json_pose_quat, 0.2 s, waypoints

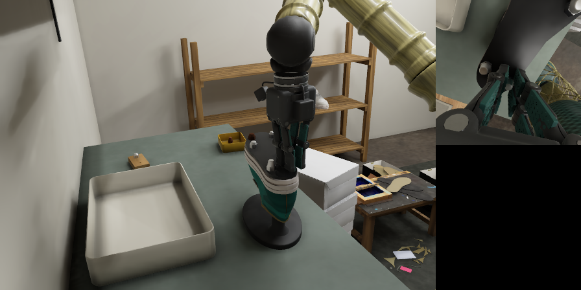R 512 -41 205, 0 0 -100, -86 -51 1, 12. Base. Camera 581 648 517, 10 -92 -37, -99 -8 -7
{"arm": {"position": [0.512, -0.041, 0.205], "rotation": [0.003, 0.868, -0.496, -0.001], "gripper": 0.012}, "base": [0.000, 0.000, 0.000]}

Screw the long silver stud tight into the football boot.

{"arm": {"position": [0.512, -0.042, 0.205], "rotation": [0.003, 0.864, -0.503, 0.002], "gripper": 0.009}}
